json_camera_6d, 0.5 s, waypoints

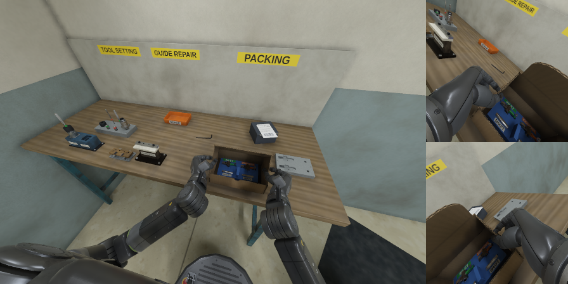R 213 110 557, -27 -30 92, 95 -21 21, 0, tips 15 40 124, 16 56 125, 6 45 62, -10 43 56, -22 42 51. L 1 74 596, 65 -14 74, 70 49 -52, 0, tips 16 -39 124, 16 -55 125, 6 -45 63, -10 -43 56, -22 -41 51. Base. Head 14 42. Camera 562, -1 -73 -69
{"right": {"position": [0.213, 0.110, 0.557], "rotation": [-0.132, -0.931, -0.340, 0.954, -0.213, 0.211], "gripper": 0.000, "thumb": [0.015, 0.040, 0.124], "index": [0.016, 0.056, 0.125], "middle": [0.006, 0.045, 0.062], "ring": [-0.010, 0.043, 0.056], "little": [-0.022, 0.042, 0.051]}, "left": {"position": [0.001, 0.074, 0.596], "rotation": [0.298, -0.859, -0.417, 0.696, 0.494, -0.521], "gripper": 0.000, "thumb": [0.016, -0.039, 0.124], "index": [0.016, -0.055, 0.125], "middle": [0.006, -0.045, 0.063], "ring": [-0.010, -0.043, 0.056], "little": [-0.022, -0.041, 0.051]}, "base": [0.000, 0.000, 0.000], "head": [0.243, 0.735]}

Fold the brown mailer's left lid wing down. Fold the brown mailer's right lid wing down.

{"right": {"position": [0.212, 0.119, 0.564], "rotation": [-0.134, -0.933, -0.333, 0.952, -0.215, 0.219], "gripper": 0.000, "thumb": [0.017, 0.050, 0.121], "index": [0.018, 0.046, 0.122], "middle": [0.006, 0.045, 0.062], "ring": [-0.010, 0.044, 0.056], "little": [-0.022, 0.042, 0.051]}, "left": {"position": [0.000, 0.083, 0.603], "rotation": [0.302, -0.861, -0.410, 0.691, 0.494, -0.528], "gripper": 0.000, "thumb": [0.017, -0.038, 0.124], "index": [0.016, -0.054, 0.125], "middle": [0.006, -0.045, 0.063], "ring": [-0.010, -0.043, 0.055], "little": [-0.021, -0.041, 0.051]}, "base": [0.000, 0.000, 0.000], "head": [0.243, 0.735]}
